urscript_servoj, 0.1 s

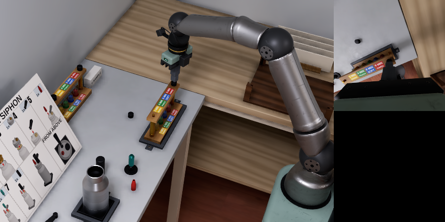R joints 11 29 -10 83 5 68 0, 578 -168 143, 0 0 -100, -36 -93 0, 0. Torso joints 482. Camera 126 1301 1354, 23 -71 -67, -93 -37 8
servoj([0.1845, 0.5070, -0.1702, 1.4557, 0.0875, 1.1884, -0.0026])
rq_move(255)
set_torso([0.482])

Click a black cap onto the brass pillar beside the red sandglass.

servoj([0.1845, 0.5100, -0.1698, 1.4622, 0.0881, 1.1788, -0.0032])
rq_move(254)
